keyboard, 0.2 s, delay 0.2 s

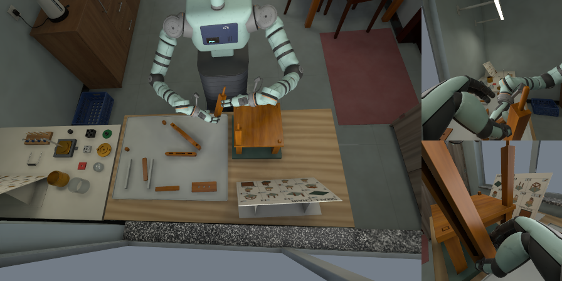R -90 1047 569, 64 66 39, 52 0 -85, 22, tips 13 16 104, 20 50 105, 3 50 105. L -23 885 561, -54 68 50, 81 28 51, 52, tips 12 -7 105, 17 -72 105, 3 -72 105. Base. Camera 2007, -11 92 37, 99 12 0

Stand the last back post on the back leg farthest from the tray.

R> x15
